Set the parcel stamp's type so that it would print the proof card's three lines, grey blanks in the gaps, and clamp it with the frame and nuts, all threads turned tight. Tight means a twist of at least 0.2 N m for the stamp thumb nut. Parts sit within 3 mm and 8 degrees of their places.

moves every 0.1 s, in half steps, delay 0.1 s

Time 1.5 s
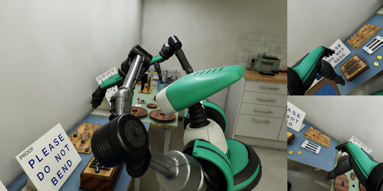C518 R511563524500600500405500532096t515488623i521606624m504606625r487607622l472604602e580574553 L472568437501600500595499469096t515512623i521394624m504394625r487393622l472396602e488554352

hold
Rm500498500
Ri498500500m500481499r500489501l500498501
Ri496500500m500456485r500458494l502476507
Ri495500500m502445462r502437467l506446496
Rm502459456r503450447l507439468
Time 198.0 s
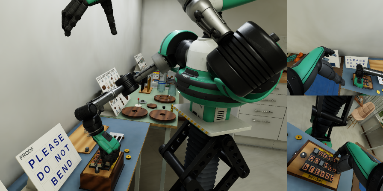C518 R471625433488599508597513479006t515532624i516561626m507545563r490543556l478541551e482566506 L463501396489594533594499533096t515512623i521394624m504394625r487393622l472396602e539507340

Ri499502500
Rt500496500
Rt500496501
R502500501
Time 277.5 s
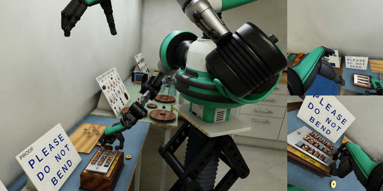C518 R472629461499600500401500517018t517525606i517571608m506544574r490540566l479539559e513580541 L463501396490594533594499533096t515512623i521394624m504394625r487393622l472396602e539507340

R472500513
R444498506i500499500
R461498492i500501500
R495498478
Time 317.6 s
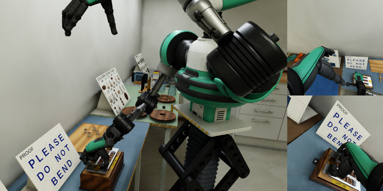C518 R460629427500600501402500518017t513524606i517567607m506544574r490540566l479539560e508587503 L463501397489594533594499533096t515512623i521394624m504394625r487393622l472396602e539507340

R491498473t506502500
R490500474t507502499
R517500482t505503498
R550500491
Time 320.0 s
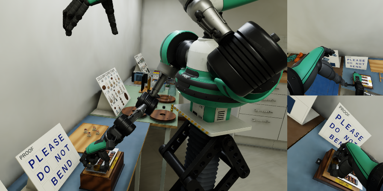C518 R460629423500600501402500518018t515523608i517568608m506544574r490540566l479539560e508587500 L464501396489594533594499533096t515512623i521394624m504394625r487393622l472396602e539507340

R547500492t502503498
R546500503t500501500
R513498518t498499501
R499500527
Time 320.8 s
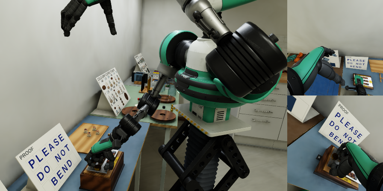C518 R465629426500600501402499518018t517525607i517571608m506544574r490540566l479539560e511589504 L463501396490594533594499533096t515512623i521394624m504394625r487393622l472396602e539507340

R451500510i500497499
R454500497e476490491
R484500482i500501500
R499500476i500502500
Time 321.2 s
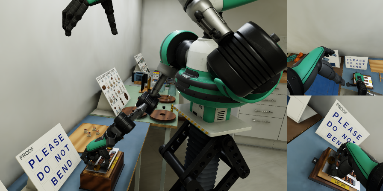C518 R460629428500600501402500518018t515523607i517567607m506544574r490540566l479539560e508587504 L464501396489594533594499533096t515512623i521394624m504394625r487393622l472396602e539507340

R498498473t504502499
R493498474
R488498473t507502499
R509500479t506503498
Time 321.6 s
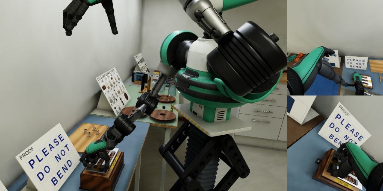C518 R461629424500600501402500518018t514523607i517569607m506544574r490540566l479539560e508587501 L464501397489594533594499533096t515512623i521394624m504394625r487393622l472396602e539507340

R544502489
R545500505t500501500
R514498521t498499501
R499500527i500498500
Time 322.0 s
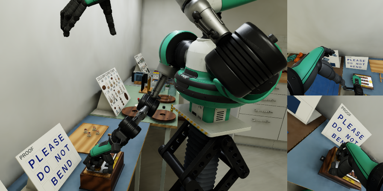C518 R465629421499600501402499518017t519526606i517571608m506544574r490540566l479539560e510588499 L463501396490594533594499533096t515512623i521394624m504394625r487393622l472396602e539507340

R502500527t498499500i499496499
R504500527
R507500523i499495499
R483500518e490494515
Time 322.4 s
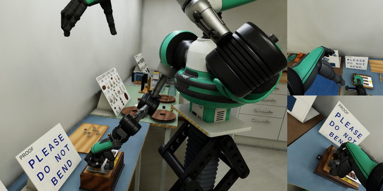C518 R465629426500600501402499518018t517525606i517571608m506544574r490540566l479539560e511589504 L463501396490594533594499533096t515512623i521394624m504394625r487393622l472396602e539507340

R450500509e476488504
R454500497i499501500
R485500483
R496500476t503503499i500502500
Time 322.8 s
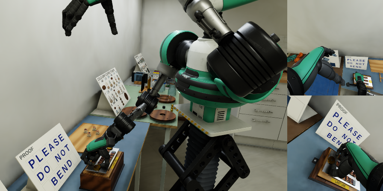C518 R460629428500600501402500518018t514523607i517567607m506544574r490540566l479539560e508587505 L464501396489594533594499533096t515512623i521394624m504394625r487393622l472396602e539507340

R496500473
R491500473
R487498474t507503499
R509498482
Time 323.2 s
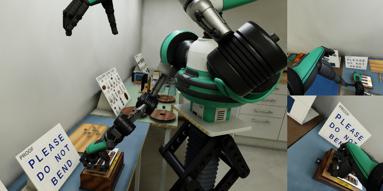C518 R460629423500600501402500518019t515523607i517569607m506544574r490540566l479539560e508587499 L464501396489594533594499533096t515512623i521394624m504394625r487393622l472396602e539507340

R546500491t504504498
R546500503t500501499
R513498518t498499500
R499500527i500496499
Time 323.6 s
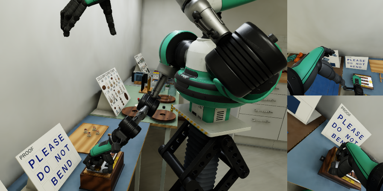C518 R465629421499600501402499518017t520526605i517573608m506544574r490540566l479539560e510588499 L463501396490594533594499533096t515512623i521394624m504394625r487393622l472396602e539507340

R500500526t498499501i500495499
R502502517i500494499
R504500508
R503500502i500495499
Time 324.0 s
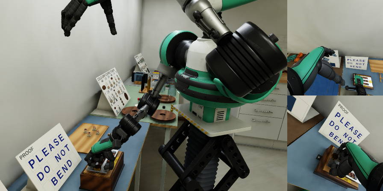C518 R465629425500600501402499518018t517525606i517571608m506544574r490540566l479539560e511589503 L463501396490594533594499533096t515512623i521394624m504394625r487393622l472396602e539507340

hold
hold
R505500507
R502500514e496498515
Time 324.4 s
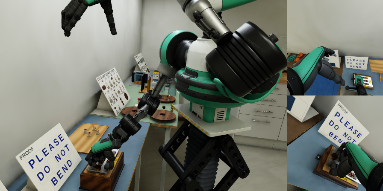C518 R465629426500600501402499518017t517525607i517569608m506544574r490540566l479539560e511589504 L463501396490594533594499533096t515512623i521394624m504394625r487393622l472396602e539507340

R473500514e483492512
R448498507
R462500493
R491500480i499502500
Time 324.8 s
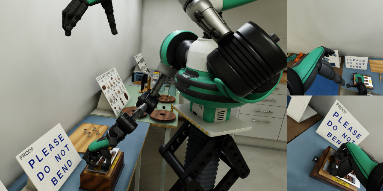C518 R461629428500600501402500518017t517523607i517566607m506544574r490540566l479539560e508587505 L464501396489594533594499533096t515512623i521394624m504394625r487393622l472396602e539507340

R497502475i499503501
R494500472t505503499
R490498474t506502499
R492498475t507503498i500501500
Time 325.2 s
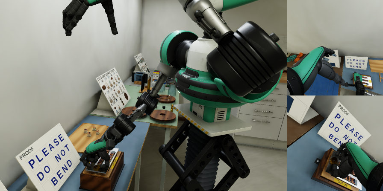C518 R460629424500600501402500518018t512523607i517568608m506544574r490540566l479539560e508587501 L464501397489594533594499533096t515512623i521394624m504394625r487393622l472396602e539507340

R519500482t506504498
R550500491t503504498
R538500510t499501500
R507498523t497499501i500499500
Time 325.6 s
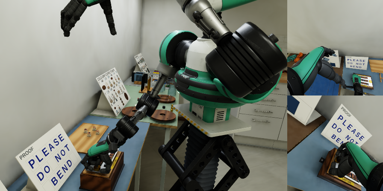C518 R465629420500600501402499518016t520526606i517570608m506544574r490540566l479539560e510588499 L463501396490594533594499534096t515512623i521394624m504394625r487393622l472396602e539507340

R498502532
R502502527i500495498
R505502522i500495499
R502500520i500495499
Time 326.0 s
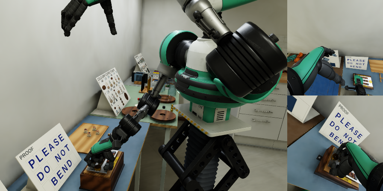C518 R465629426499600501402499518017t517525607i517571608m506544574r490540566l479539560e511589504 L463501396490594533594499533096t515512623i521394624m504394625r487393622l472396602e539507340

R473500514e484492513
R447500506
R462500493
R492498481i500502500
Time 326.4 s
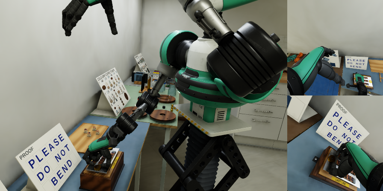C518 R460629428500600501402500518018t515522607i517567607m506544574r490540566l479539560e508587504 L464501396489594533594499533096t515512623i521394624m504394625r487393622l472396602e539507340

R497500475
R496500473t505502499
R490500474t507503498
R492500475t507503498
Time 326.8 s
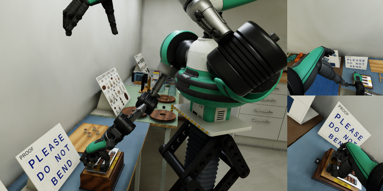C518 R461629424500600501402500518018t513523607i517568607m506544574r490540566l479539560e508587500 L464501397489594533594499533096t515512623i521394624m504394625r487393622l472396602e539507340

R518500481t507504498
R547500492t504504498
R537500509t500501500
R507498523t498499501
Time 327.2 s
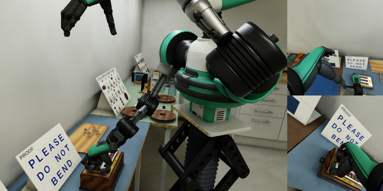C518 R465629420500600501402499518015t520526606i517569607m506544574r490540566l479539560e510588499 L463501396490594533594499534096t515512623i521394624m504394625r487393622l472396602e539507340

R499500530t497498501
R503500525i499496499
R505500522i500495499
R502500520i500495499
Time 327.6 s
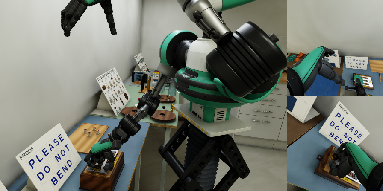C518 R465629425500600501402499518018t517525606i517571608m506544574r490540566l479539560e510588503 L463501396490594533594499533096t515512623i521394624m504394625r487393622l472396602e539507340

R473500514e484494513
R447500506i500499500e473488502
R461500494
R492498481i499502501
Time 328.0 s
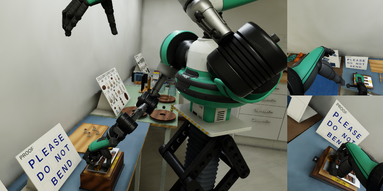C518 R461629428500600501402500518017t517523607i517567607m506544574r490540566l479539560e508587505 L464501396489594533594499534096t515512623i521394624m504394625r487393622l472396602e539507340

R497500475i500502500
R494500472t505502498
R490498471t506502499i500501500
R493498474t507503498
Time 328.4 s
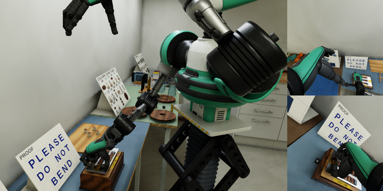C518 R460629425500600501402500518018t511523607i517569607m506544574r490540566l479539560e508587502 L464501397489594533594499533096t515512623i521394624m504394625r487393622l472396602e539507340

R519500479t508504498
R546500491t506504497
R537500509t502501500
R507498523t498499501
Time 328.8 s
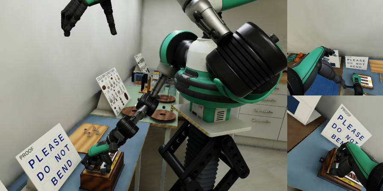C518 R465629421499600501402499518017t520526605i517572609m506544574r490540566l479539560e510588500 L463501396490594533594499533096t515512623i521394624m504394625r487393622l472396602e539507340

R498500529i500496499
R502502527
R505502517i500495498
R503500505i500496499
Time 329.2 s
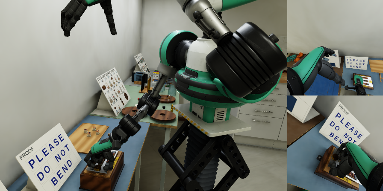C518 R465629425500600501402499518017t518525606i517571608m506544574r490540566l479539560e510588503 L463501396490594533594499533096t515512623i521394624m504394625r487393622l472396602e539507340

Ri500496499
Ri500496499
R502500501
R504500508i500496499
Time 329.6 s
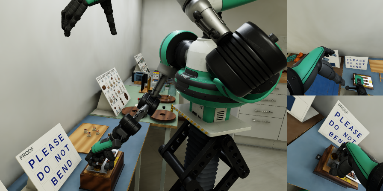C518 R465629426500600501402499518017t517525606i517570608m506544574r490540566l479539560e510589504 L463501396490594533594499533096t515512623i521394624m504394625r487393622l472396602e539507340

R502500514
R474500513e486494512
R448498507e474488500
R462498493e483490489
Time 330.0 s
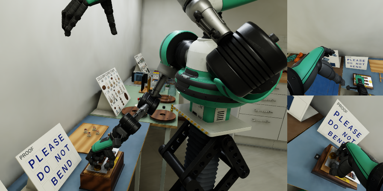C518 R462629428500600501402499518015t517525606i517566607m506544574r490540566l479539560e508587505 L464501396489594533594499533096t515512623i521394624m504394625r487393622l472396602e539507340

R491498480i499502501e495496481
R494500475i500503501
R493500474
R490498474t506503498
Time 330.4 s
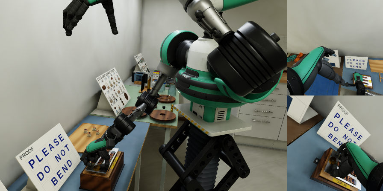C518 R460629426500600501402500518017t511524607i517568608m506544574r490540566l479539560e508587503 L464501397489594533594499533096t515512623i521394624m504394625r487393622l472396602e539507340

R494498472t510503498
R520500472t512503498
R545500479t513504498
R533502503t504501499
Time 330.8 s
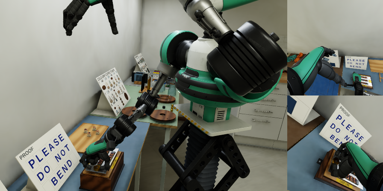C518 R462629422499600501402499518017t516525606i517569608m506544574r490540566l479539560e508587499 L464501397489594533594499533096t515512623i521394624m504394625r487393622l472396602e539507340

R507498521t499499501
R500500528t497498501
R503502528i499496499
R506502525i499495498
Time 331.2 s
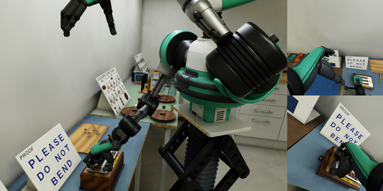C518 R465629423499600501402499518018t519526606i518572609m506544574r490540566l479539560e510588502 L463501396490594533594499534096t515512623i521394624m504394625r487393622l472396602e539507339

R501500518
R472500513i500497499
R447500506e476488501
R464500494
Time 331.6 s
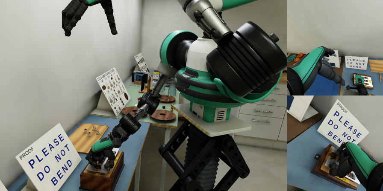C518 R464629428500600501402500518016t517525606i517567607m506544574r490540566l479539560e510588505 L464501396489594533594499533096t515512623i521394624m504394625r487393622l472396602e539507340

R491498483i499501501
R496500476i500502501
R493500474t504503499
R488498473i500501500
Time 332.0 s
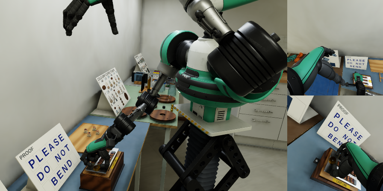C518 R460629426500600501402500518018t512523607i517568608m506544574r490540566l479539560e508587503 L464501397489594533594499533096t515512623i521394624m504394625r487393622l472396602e539507340

R494498472t507504498
R521500473t512504498
R545500482t512505497
R535502505t504501499
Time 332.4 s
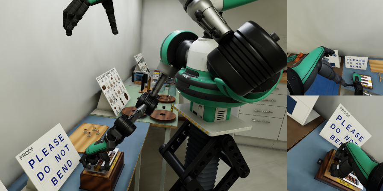C518 R463629421500600501402499518016t518526606i517569608m506544574r490540566l479539560e509588499 L463501396489594533594499534096t515512623i521394624m504394625r487393622l472396602e539507340

R505498522t499499501
R500500528t497498501i500496499
R504502527i500496499
R507502523i500495498
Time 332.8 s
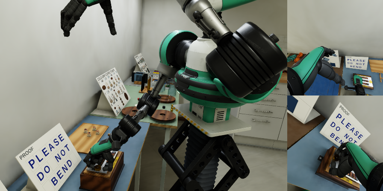C518 R465629424499600501402499518017t519526606i517572608m506544574r490540566l479539560e510588502 L463501396490594533594499533096t515512623i521394624m504394625r487393622l472396602e539507339

R501500518e495500519
R472500513i500496499e483494512
R445498508
R461498494
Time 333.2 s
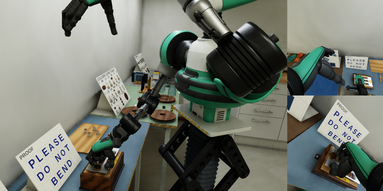C518 R464629428500600501402499518016t517525606i517567607m506544574r490540566l479539560e509588506 L463501396489594533594499534096t515512623i521394624m504394625r487393622l472396602e539507340

R491500480i499502501
R494502475i500502501
R493500474t504503499
R487498474t506503499i500501500
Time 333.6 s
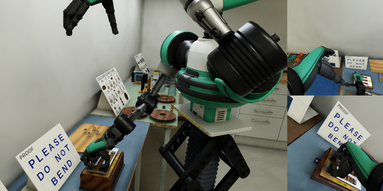C518 R461629426500600501402500518018t512523607i517568608m506544574r490540566l479539560e508587503 L464501397489594533594499533096t515512623i521394624m504394625r487393622l472396602e539507340

R493498474t507503498
R520500475t509504498
R545500482t510505497
R533502503t505501499
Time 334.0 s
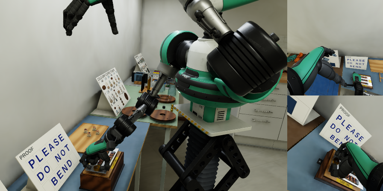C518 R462629422499600501402499518017t515525606i517569608m506544574r490540566l479539560e508587499 L464501397489594533594499533096t515512623i521394624m504394625r487393622l472396602e539507340

R507498521t501499501
R500500528t498498501i500496499
R503502525i500496499
R503502515i500495499
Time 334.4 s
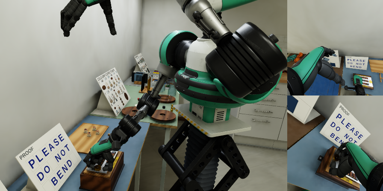C518 R465629424499600501402499518017t518526606i517572608m506544574r490540566l479539560e510588502 L463501396490594533594499533096t515512623i521394624m504394625r487393622l472396602e539507339

Ri500496499
hold
Ri500497499
R503500502
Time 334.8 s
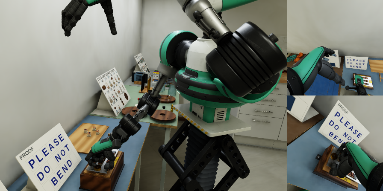C518 R465629426500600501402500518017t517525606i517569608m506544574r490540566l479539560e510589504 L463501396490594533594499533096t515512623i521394624m504394625r487393622l472396602e539507340

R505500509i500497499e497498510
R502500514e496496515
R472498513e487494510
R447498506e480490499
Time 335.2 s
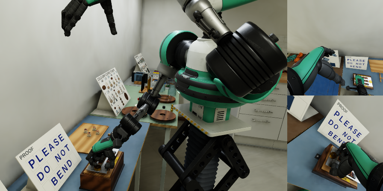C518 R465629427500600501402500518016t517525606i517567607m506544574r490540566l479539560e509588506 L463501396489594533594499533096t515512623i521394624m504394625r487393622l472396602e539507340

R462500493
R489500481t501501500i500502501
R493502477
R490500474t505502499
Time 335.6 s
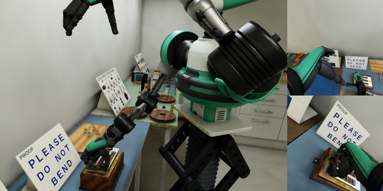C518 R460629427500600501402500518017t513523607i517567607m506544574r490540566l479539560e508587504 L464501397489594533594499533096t515512623i521394624m504394625r487393622l472396602e539507340

R487498474t506503499
R489498476499500502500t507503498
R500500487499492502500t512504498
R512500502499484502500t513505497
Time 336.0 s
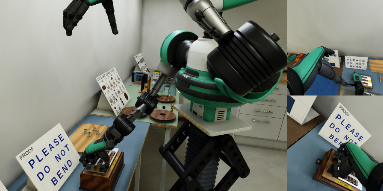C518 R460629424500600501402500517019t509523608i517568608m506544574r490540566l479539560e507587500 L464501397489594533594499533096t515512623i521394624m504394625r487393622l472396602e539507340

R510500510500474500500t510505497
R506500512500468500500t504503498
R503498510500474500500t499500500i499501500
R501498506500486500500t498499501
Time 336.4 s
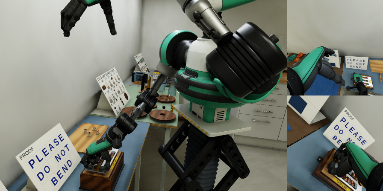C518 R462629424500600501400500499015t523527605i517568608m506544574r490540566l479539560e507587507 L463501396490594533594499534096t515512623i521394624m504394625r487393622l472396602e539507339

R499500502500494500500t498499501
Rt496499501
Rt496499501
hold
